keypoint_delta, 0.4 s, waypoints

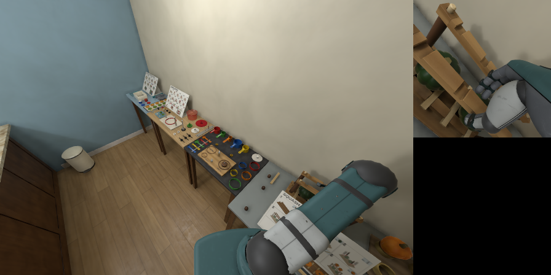R 721 822 358, 2 98 -22, 71 14 69, 39, tips 16 19 124, 24 73 125, 6 74 126. Base. Camera 1033, 0 68 73, 100 0 0

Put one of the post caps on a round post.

R500490500503501503497499497t500501500i500500500m500499500 B500500500
